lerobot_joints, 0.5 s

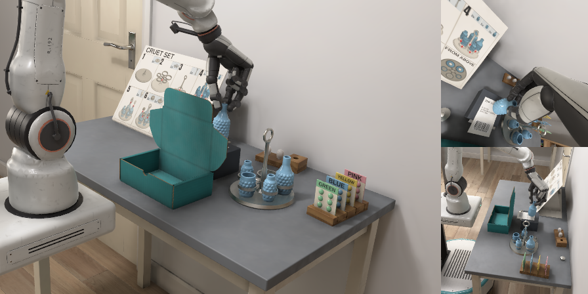R joints 2 -1 110 -32 52 0, 582 -65 1000, -17 -17 -97, 97 -18 -14, 11, tips 20 49 176, 34 79 178, 9 81 177, -14 61 80, -31 59 72. Torso joints 426. Base. Camera -476 -986 1388, 71 62 -35, 68 -73 8
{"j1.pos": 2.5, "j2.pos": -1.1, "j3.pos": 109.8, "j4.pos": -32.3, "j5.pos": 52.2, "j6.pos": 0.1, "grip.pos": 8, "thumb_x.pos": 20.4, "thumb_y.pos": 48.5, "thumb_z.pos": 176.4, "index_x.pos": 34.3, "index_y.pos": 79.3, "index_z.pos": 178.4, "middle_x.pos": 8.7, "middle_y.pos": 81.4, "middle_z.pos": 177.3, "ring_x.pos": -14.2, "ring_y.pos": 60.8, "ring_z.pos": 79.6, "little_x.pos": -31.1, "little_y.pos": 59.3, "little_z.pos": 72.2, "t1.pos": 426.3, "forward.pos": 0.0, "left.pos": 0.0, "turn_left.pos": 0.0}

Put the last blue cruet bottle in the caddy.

{"j1.pos": 19.0, "j2.pos": 6.4, "j3.pos": 106.3, "j4.pos": -20.1, "j5.pos": 42.9, "j6.pos": -18.3, "grip.pos": 0, "thumb_x.pos": 22.0, "thumb_y.pos": 57.9, "thumb_z.pos": 173.7, "index_x.pos": 32.5, "index_y.pos": 72.8, "index_z.pos": 176.0, "middle_x.pos": 8.3, "middle_y.pos": 78.0, "middle_z.pos": 176.0, "ring_x.pos": -14.7, "ring_y.pos": 60.8, "ring_z.pos": 79.6, "little_x.pos": -30.3, "little_y.pos": 58.8, "little_z.pos": 72.7, "t1.pos": 426.4, "forward.pos": 0.1, "left.pos": 0.0, "turn_left.pos": 0.0}
